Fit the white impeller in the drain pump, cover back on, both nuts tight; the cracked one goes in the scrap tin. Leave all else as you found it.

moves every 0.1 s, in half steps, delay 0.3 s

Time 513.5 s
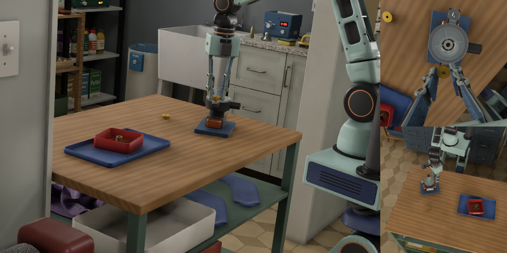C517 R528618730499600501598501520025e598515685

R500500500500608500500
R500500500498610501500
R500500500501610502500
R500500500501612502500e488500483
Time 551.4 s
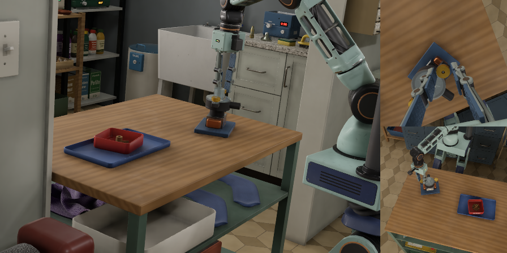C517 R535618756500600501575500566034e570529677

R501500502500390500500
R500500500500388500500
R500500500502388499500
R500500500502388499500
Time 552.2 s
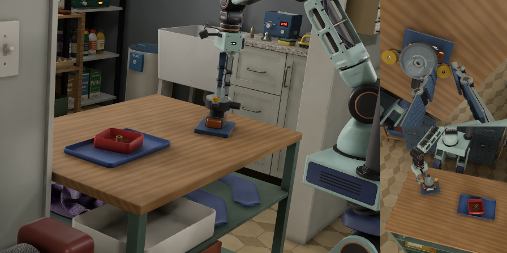C517 R535618756500600502459499591034e578525682

R500500500498388501500
R500500500500388500500
R500500500500390500500
R500500500500388500500
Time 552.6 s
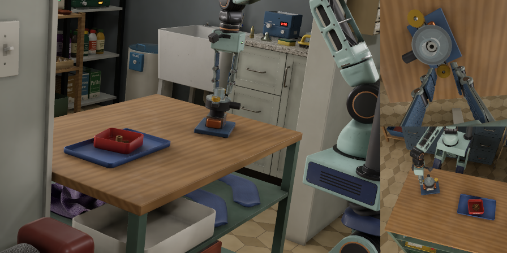C517 R535618756500600501408500540034e582523686

R501500502500386500500
R500500500500388500500
R500500500500388500500
R500500500499388498500
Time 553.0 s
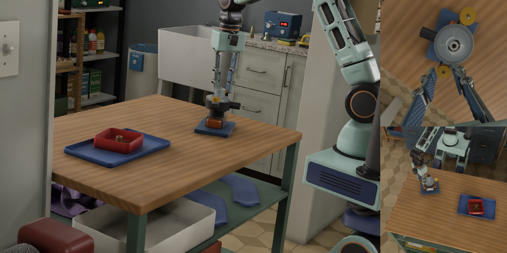C517 R535618757500600501414500449034e586522689

R500500500499390498500e508500510
R500500500500388500500
R500500500500386500500
R500500500500388500500
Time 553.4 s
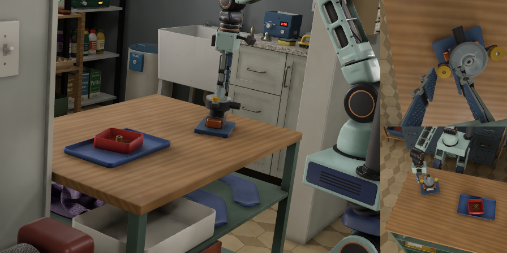C517 R535618757500600501480501402034e590521693

R500500500500388500500
R500500500500388500500
R500500500500386500500
R500500500500394500500
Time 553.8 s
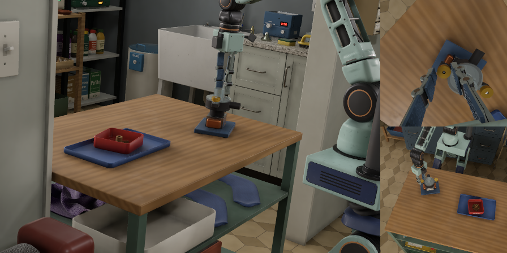C517 R535618757500600501559501419034e592521695

R500500500500428500500
R500500500500468500480
hold
R500500500500506500500
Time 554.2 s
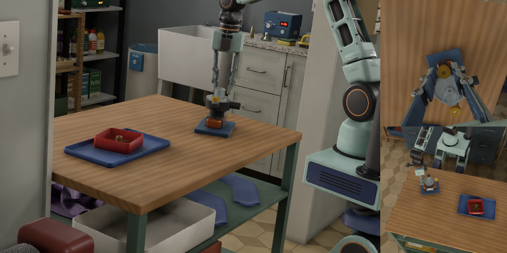C517 R535618757500600501599501485034e596521698

R500500500500538500500
R500500500500572500500
R500500500500596500500
R500500500500608500500
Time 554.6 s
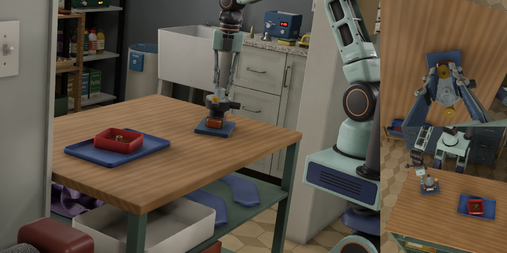C517 R535618757500600501599500487025e596521699

R498500501500610500500
R498500501500612500500
R498500501500612500500
R498500501501612502500e481500481
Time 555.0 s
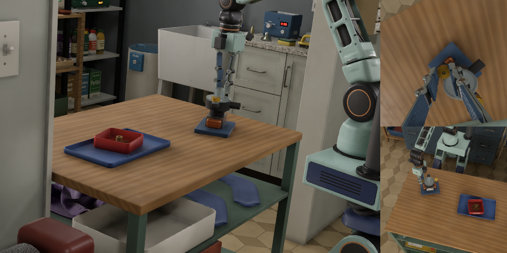C517 R535618756500600501566501425024e594521697

R498500501501612502500
R497500503500612500500
R497500503500612500500
R497500503503612501500
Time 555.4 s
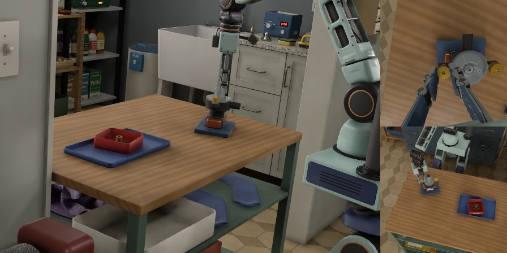C517 R535618756500600501489501401024e590521693

R499500503503612501500
R499500503502612499500
R499500504502614499500
R499500504502612499500
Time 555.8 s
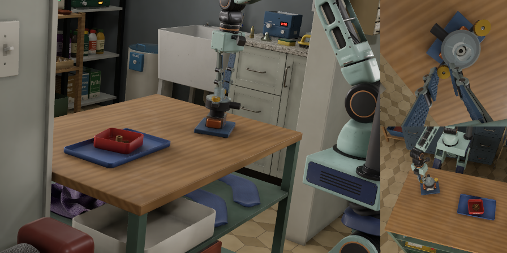C517 R535618756500600501419500442024e587522690

R499500504502612499500
R501500504502612499500
R501500504502612499500
R501500504502612499500e475510481
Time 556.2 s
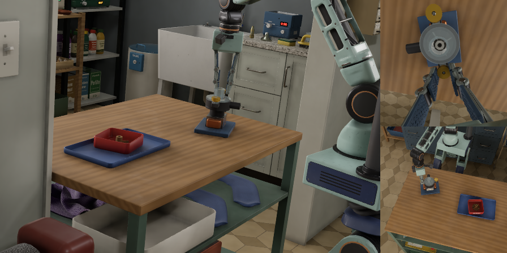C517 R535618756500600501401500511024e583523687

R501500504502614499500
R503500503502614499500
R503500503502612499500
R503500501500614500500
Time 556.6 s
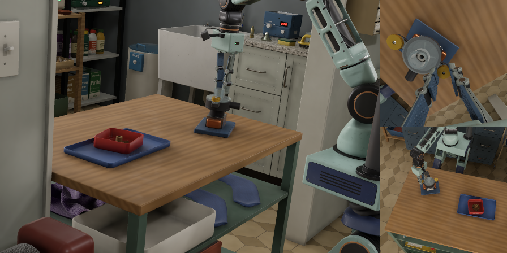C517 R534618756500600501450499587024e579524684

R503500501500612500500
R503500501500606500500
R503500501500580500500
R502500499500548500510
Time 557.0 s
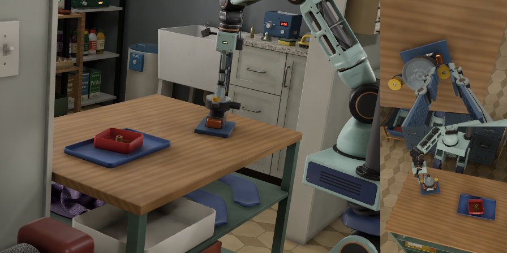C517 R534618756500600501532499595024e574526681

R502500499500524500500
hold
hold
R500502500499452498500
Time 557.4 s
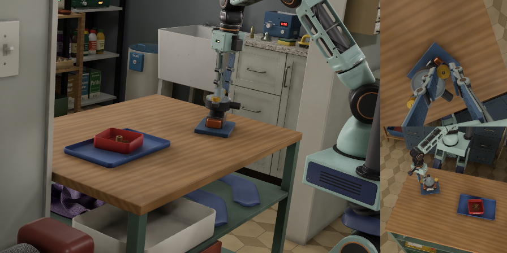C517 R535618756500600501574500567031e571529678

R500500500499406498500
R500500500500390500500e521488512
R500498500501388502500
R500500500500386500500
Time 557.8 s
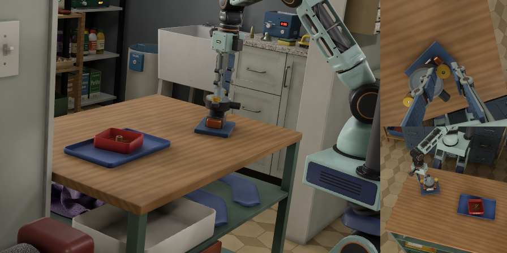C517 R535619756500600501558499581034e571528679

R501500502500388500500
R500500500500388500500
R500500500500388500500
R500500500500388500500
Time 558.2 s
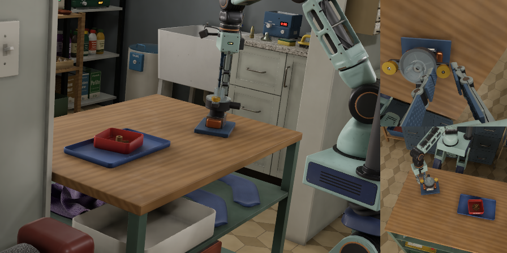C517 R535618756500600501479499598034e576526682

R500500500500388500500
R500500500500388500500
R500500500500388500500
R500500500500390500500
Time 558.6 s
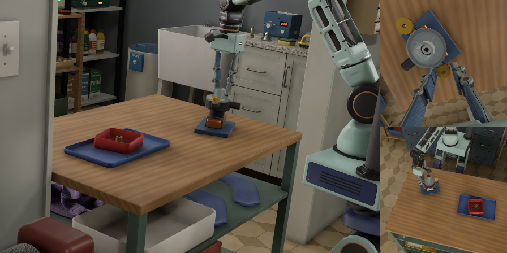C517 R535619757500600501413499549034e581524685

R500500500500390500500
R500500500500388500500
R500500500500386500500
R500500500500388500500
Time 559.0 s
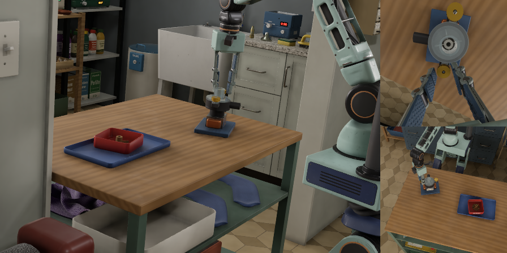C517 R535618756499600501405500469034e585522689

R500500500499388498500
R500500500499388498500e508500510
R500500500500386500500
R500500500500386500500
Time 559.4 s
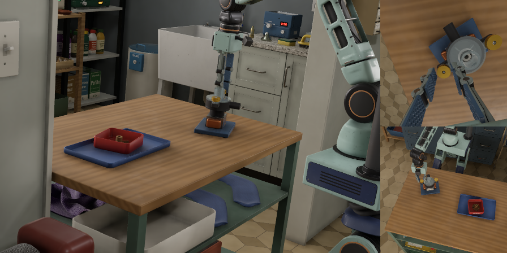C517 R535619756499600501460501409034e589521692

R502500499500390500500
R500500500500390500500
R500500500500388500500
R500500500500388500500
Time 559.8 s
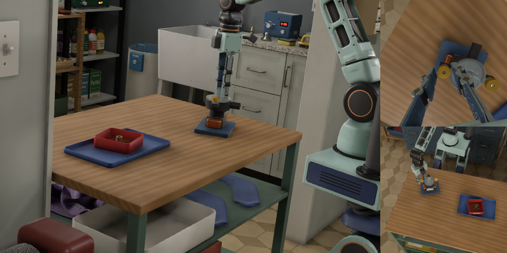C517 R535618757500600501542501409034e592521695

R500500500500394500500
R500500500500430500500
R500500500500468500480
hold
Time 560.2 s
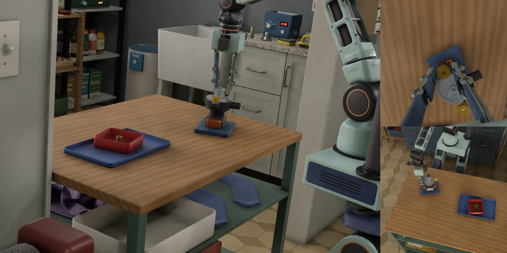C517 R535618757500600501595501470034e595521698

R500500500500506500500
R500500500500538500500
R500500500500572500500
R500500500500596500500
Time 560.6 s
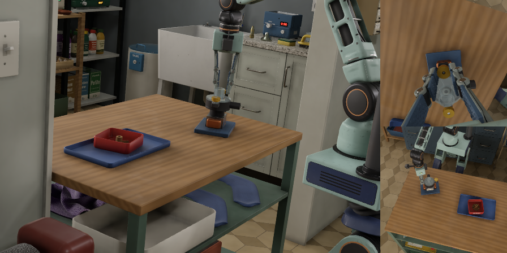C517 R535618757500600501600500492025e596521699

R500500500500608500500
R500500500500610500500
R500500500500612500500
R498500501500612500500
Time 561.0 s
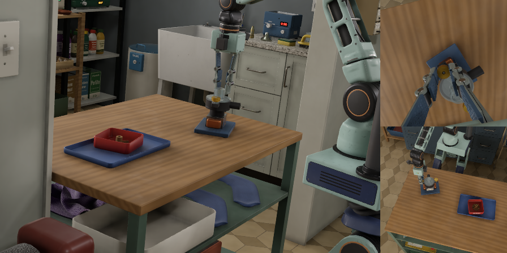C517 R535618756500600501580501440024e594521697

R498500501500612500500
R498500501501612502500e481500481
R499500503501612502500
R499500503500614500500
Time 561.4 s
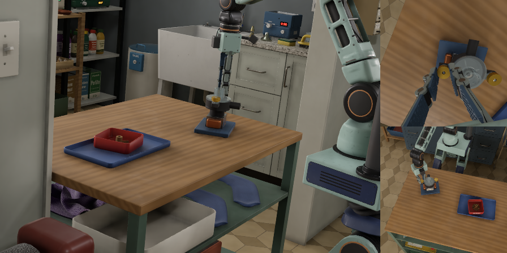C517 R535619756500600501510501400024e592521695

R499500503500614500500
R499500503502610499500
R499500503502612499500
R499500503500614500500
